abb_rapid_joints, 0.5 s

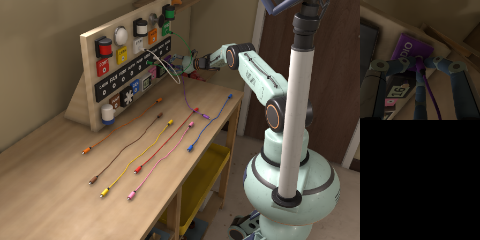R joints 47 73 47 -75 -49 -122, 669 -505 69, 96 0 -29, -29 1 -96, 15, tips 0 -17 143, 12 10 144, -11 9 143. Torso joints 283. Base. Camera -103 1043 877, 34 -76 -56, -90 -44 4
MoveAbsJ [47.4,72.9,47.4,-74.8,-48.9,-122.1], vmax, fine, tool0;
g_MoveTo 15.2;
Set_thumb [0.0,-16.6,143.5];
Set_index [12.3,10.1,143.9];
Set_middle [-11.4,8.6,143.3];
Set_torso [282.9];
Set_base [0.0,0.0,0.0];

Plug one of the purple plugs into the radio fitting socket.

MoveAbsJ [47.3,73.0,47.3,-74.8,-48.8,-122.1], vmax, fine, tool0;
g_MoveTo 44.6;
Set_thumb [0.0,-37.9,148.0];
Set_index [23.3,14.3,146.1];
Set_middle [-22.7,13.6,146.7];
Set_base [-0.1,0.0,0.0];
